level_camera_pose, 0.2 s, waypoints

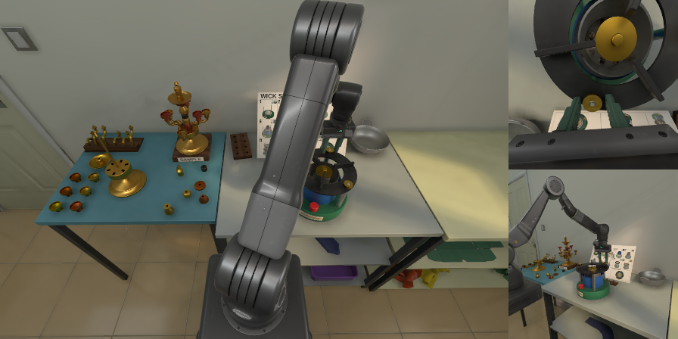R 288 601 643, 0 100 0, -100 0 -8, 38. Base. Head 0 48. Camera 1575, 0 75 67, 100 0 0
R572650411500600500400500492038 B500500500 E500500

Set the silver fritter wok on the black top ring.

R572645411500600500400500492038
